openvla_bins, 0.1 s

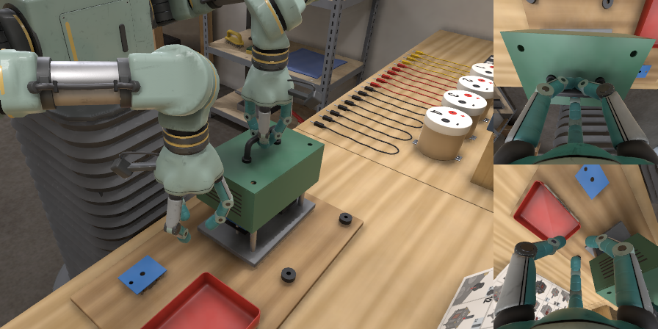R -83 91 618, -2 80 60, 38 -55 75, 36, tips 0 -26 146, 22 13 146, -23 13 147. L 35 -45 744, -2 80 60, -16 59 -79, 0, tips 0 4 146, 5 -5 146, -5 -4 147. Base. Camera 632, 2 -80 -60

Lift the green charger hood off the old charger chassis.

128 128 128 128 128 128 65 128 128 128 128 128 128 128 128 128 131 116 123 128 128 128 86 128 128 128 128 128 128 128 128 128 128 128 128
